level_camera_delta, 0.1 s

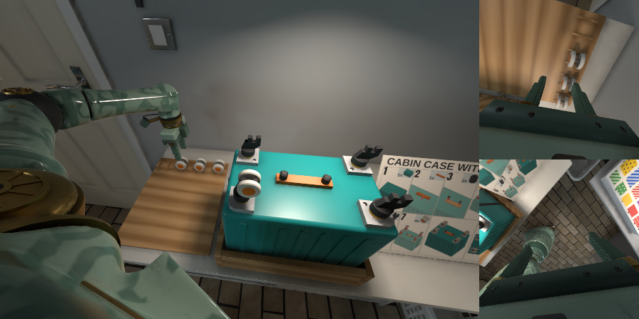R 515 124 -56, 0 100 0, 79 0 -61, 110. L -218 483 526, 1 100 -1, 10 1 99, 50. Base. Head 38 45. Camera 624, 0 71 71, 100 0 0

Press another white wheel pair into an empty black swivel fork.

R500500500 L479533532501501500500 B500500500
